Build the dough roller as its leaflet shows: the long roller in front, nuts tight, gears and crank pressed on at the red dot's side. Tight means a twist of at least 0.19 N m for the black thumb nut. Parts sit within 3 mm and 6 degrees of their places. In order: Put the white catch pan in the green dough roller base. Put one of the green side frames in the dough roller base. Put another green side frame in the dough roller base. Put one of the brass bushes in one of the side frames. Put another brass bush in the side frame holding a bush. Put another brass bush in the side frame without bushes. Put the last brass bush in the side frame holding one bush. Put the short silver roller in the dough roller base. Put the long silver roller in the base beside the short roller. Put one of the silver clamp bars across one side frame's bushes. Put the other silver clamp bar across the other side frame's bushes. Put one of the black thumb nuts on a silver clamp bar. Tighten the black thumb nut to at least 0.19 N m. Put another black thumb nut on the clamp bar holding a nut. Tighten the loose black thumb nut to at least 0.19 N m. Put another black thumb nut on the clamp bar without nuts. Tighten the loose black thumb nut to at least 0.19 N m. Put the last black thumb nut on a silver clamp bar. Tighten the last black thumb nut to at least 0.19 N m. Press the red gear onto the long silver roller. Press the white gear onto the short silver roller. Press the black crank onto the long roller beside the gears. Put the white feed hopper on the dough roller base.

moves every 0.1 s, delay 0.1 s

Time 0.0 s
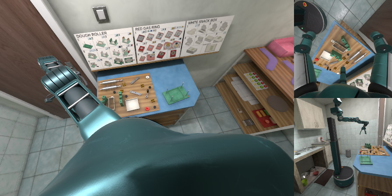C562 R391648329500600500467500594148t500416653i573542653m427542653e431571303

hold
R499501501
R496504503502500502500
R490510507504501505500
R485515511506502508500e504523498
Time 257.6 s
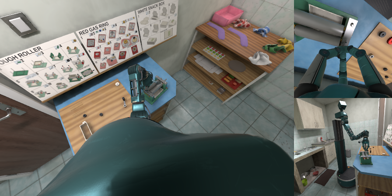C561 R496670364500600500417500444000t500494653i505503652m495503652e488632292

R483502517t500518488
R497501528t500523484i471483474m528484475
R511501531t500523484
R522501527m529483475
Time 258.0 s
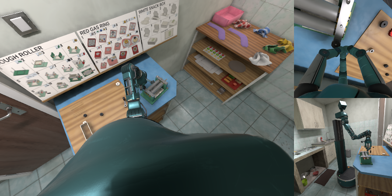C561 R488671368500600500417500444000t500495652i506503653m494503652e486629296

R526501508t500524484i470483474
R528501488
R522503473t500521486i474485478m526485479
R512504469t500515490i481489486m518489486
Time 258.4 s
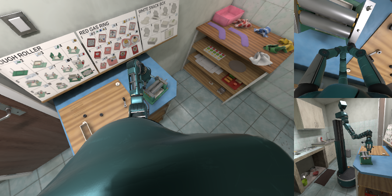C562 R496670372500600500417500444000t500494652i505503652m494503652e488627297

R493503476t500508495i489494493m510494493
R477503485t500502498i497498498m502499498
R467503495i497498498
R468503505t500503498
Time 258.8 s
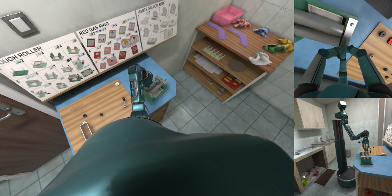C561 R496670364500600500417500444000t500492652i507504653m495503651e488632291

R481502517t500507496i491495494m507496495
R495500529t500515492i480488485m519489487
R510501532t500522486i470483475m528484477
R521501528i470483474m529483476
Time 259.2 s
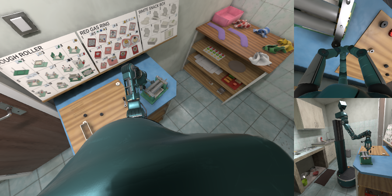C561 R489671369500600500417500444000t500495651i506504652m493504651e486627298

R526501508t500522485m528484477
R528501488t500523485i471483475
R522503473t500522485i472484476
R512504469t500517489i478487483m521488484
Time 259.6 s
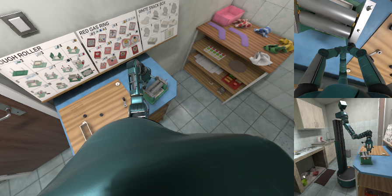C562 R496670372500600500417500444000t500494651i505503652m494503651e488627297

R493502476t500510494i485491490m514492491
R477503485t500503498i494496496m505497497
R468503495t500501499i497498498m501499499
R468503505t500501499i497498498
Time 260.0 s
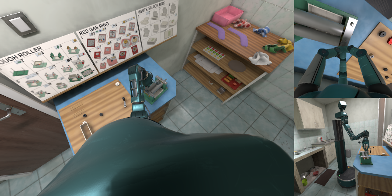C561 R496671363500600500417500444000t500493652i506504652m495503651e488632291

R482502517t500506497i491495495m507496496
R494500528t500514492i480488485m519489487
R500500523t500521486i470483474m528484476
R500498514m529483476
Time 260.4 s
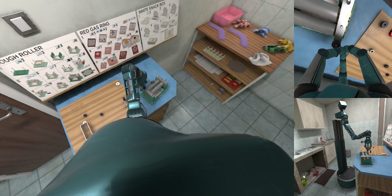C561 R488671368500600499417500444000t500495650i507504652m493504651e486629296

R499498505t500522486i471483475m528484477
hold
hold
Rt500516490i477487483m521488484
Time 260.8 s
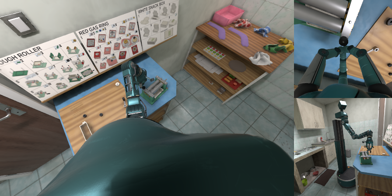C562 R487671370500600500417500444000t500495651i506503652m494503651e484627297

R499501500t500510494i485491490m514492491
Rt500503498i493496496m505497497
Rt500500499i497498498m501499499
Rt500500499
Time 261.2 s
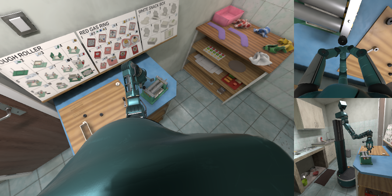C562 R487671370500600500417500444000t500494651i506504652m493504652e484627297

Ri497498498
R502501499
R507503501t500495501i501501500m497502501
R513503509t500498501i500500501m500500501
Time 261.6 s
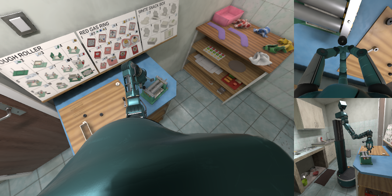C562 R487671370500600500417500444000t500492651i507504653m493504652e485627297

R517501515t500498501i499500500m500500501
R524502505m502499501
R527503489500500500500t500501501i500500501m503498500
R524503475t500502500
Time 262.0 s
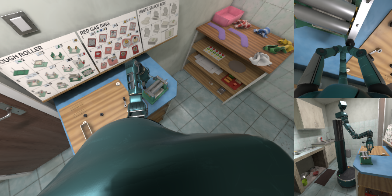C562 R493671374500600500417500444001t500489652i504502651m491505654e488625300

R514503470t500504500i502501502m505497498
R495502476t500505500
R478502480t500505500
R478501487t500503498i494497497m503498499
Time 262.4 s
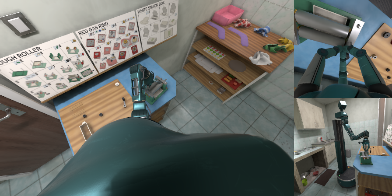C562 R498671365500600501417500444000t500490653i508504654m495503652e489631291

R487500492499498500500t500504497i492495496m502499499
R497495499499492500500t500499498i497499497m499501499
R500490503500485500500t500490499i508504498m490506499
R501492504500482500500t500485500i514508499m484509500
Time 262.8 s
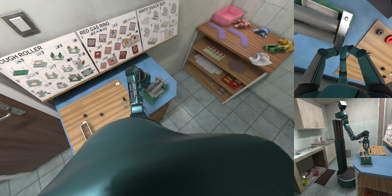C562 R494670362500600500420500440000t500490653i507504654m494503653e489633289

R500496504500481500500t500487500i514508500
R500500505500482500500
R499501506500482500500i504502500
R499501506500482500500i501500500m499500500
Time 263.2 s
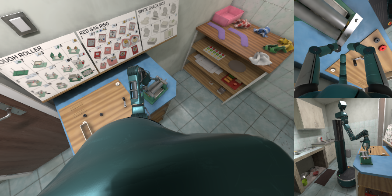C561 R493668364500600500438500422031t500476652i521512652m480512653e489633289

R500500506501481500500
R500500505501481501500
R500500505500481501500
R499501505500482500500
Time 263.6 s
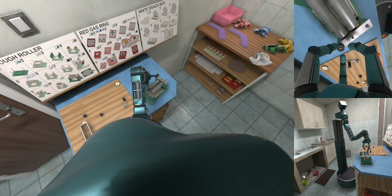C562 R493669366500600500461500408033t500475652i521512652m479512653e491634288

R499502505500483500500
R499506503500489500500
R500510501
R501510500
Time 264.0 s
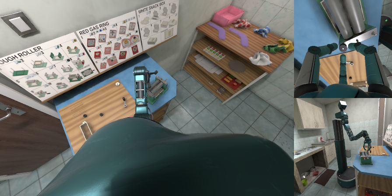C562 R493670368500600500483500402033t500475652i521512652m479512653e492634288

R500506499
R500503500
hold
hold
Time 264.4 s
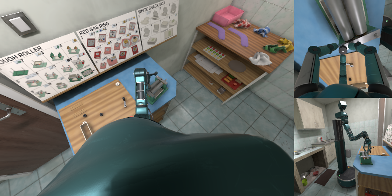C562 R493673368500600500483500401033t500475652i521512652m479512653e492634287

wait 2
Rt500505500i496498500m505497500
R500500500500503500500
R500500499500522500500t500505500i496498500m505497500
R500500499500542501500t500505500i496497500m505497500
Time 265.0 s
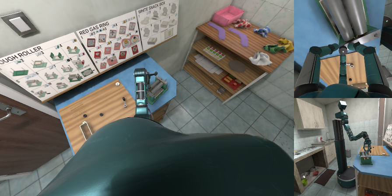C562 R493673368500600500482500402026t500479652i519511652m482511653e492634287

R500500500500553500500t500504500i496498500m501500499
R500500501500556500500t500509496i490494495m512493494
R499500501500556499500t500516491i481489487m522487486
R499499501500556499500t500517490i478487485m525486484
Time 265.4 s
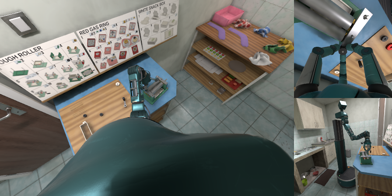C562 R493673367499600500424499435020t500482653i516509652m483510653e488631292

R500499501500556500500t500516491i480489487m522487485
R500498501500553500500t500512494i485491491m517490490
R501498501499534500500t500504498i495497497m506497497
R502498501499514500500t500501500i501500500m499501500
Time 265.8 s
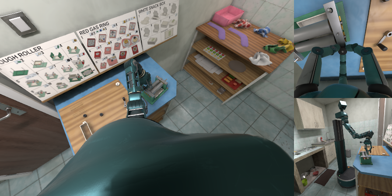C562 R493673367500600501400500506018t500482652i514508651m485509652e486622303

R502498500t500499500i501501500m498501500
Ri501500500m498501500
Rt500497500i501500500m498501500
Ri501501499
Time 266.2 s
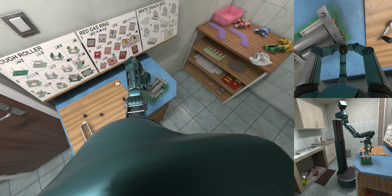C562 R493673368500600500402500518023t500481652i517510652m482510652e485620306

hold
R499500500500497500500
R499500500500478500500
R499501500500458500500i500500501m499501500
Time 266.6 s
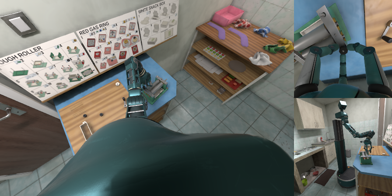C562 R493673368500600500401500517026t500479652i518511651m481511652e485620306

R500501499500447500500t500499500i501500501
R500500499501444500500
R501500499501444500500
R501500499500444500500
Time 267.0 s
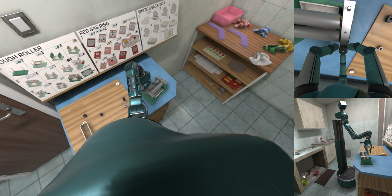C562 R493673368500600500412500452028t500478652i519511652m480511652e487629296

R501500500500444500500t500499500i501501500
R501500500501448500500
R501500500501466500500
hold
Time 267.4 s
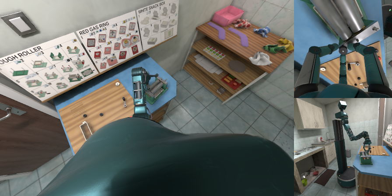C562 R493673368500600500472500404029t500477652i520511652m480511652e492634288

hold
Rt500502500i498499500m502499500
Rt500504500i497498500m504498500
Rm504498500
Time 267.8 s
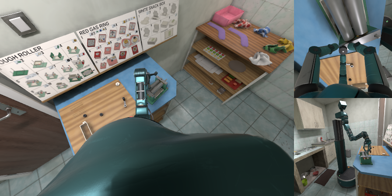C562 R493673368500600500483500401029t500477652i520511652m480511652e493634287

Rt500504500i496498500m504497500
Rt500504501m501500500
Rt500502499i496498498m505497497
Rt500508496i489493494m514492493
Rt500513492i482490489m520488488
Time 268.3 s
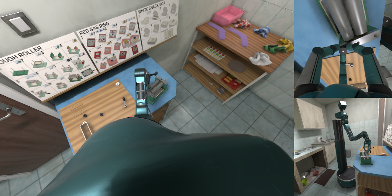C562 R493673368500600500483500401021t500482653i516509652m483510653e493634287

R500500500500503500500i484491490m519489489
R500499500500522500500i483490490
R500499500500542500500t500514493i482490489m520489488
R500499500500553500500t500515492i480489487m521488486
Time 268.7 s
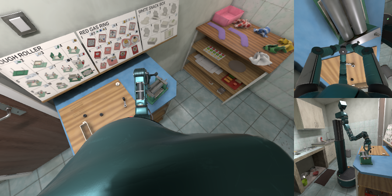C562 R493673368500600500472500404018t500483651i515509651m485509652e492634288

R500499500500556500500t500518491i477487485m524486484
R500499500500557500500t500520489i474485483m526485482
R500499499500557500500t500521488i473484481m527484481
R499499500500557500500
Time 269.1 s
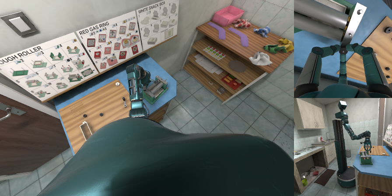C562 R493673368499600500413499450018t500483651i515509651m485509651e487629295

R499499501500553499500t500515492i480488487m522487486
R499499502499535499500t500505498i494496497m509495496
Rt500499500i501501500m501499499
Rt500499500i502501500m500500499
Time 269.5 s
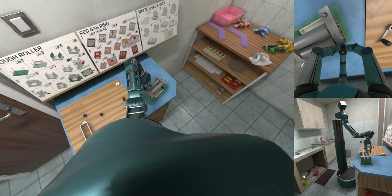C561 R493673368500600500401500515018t500483651i514508651m483510652e485621305

Rt500499500i502501500m499501500
Rt500499500m499501500
hold
hold
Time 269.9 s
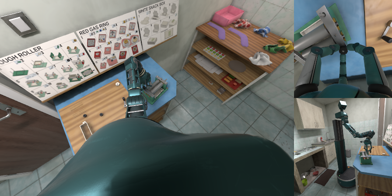C562 R493673368500600500402500518023t500481652i518510652m482510652e485620306

R500500500500497500500
R500500500500478501500
R500500500500458501500
R500500499501446500500
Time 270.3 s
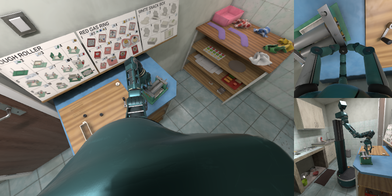C562 R493673368500600500400500507024t500481652i518510652m482510652e486621304

R500500499501444500500t500500499
R500500499501444500500
R500500500500444500500
R501500500500444500500
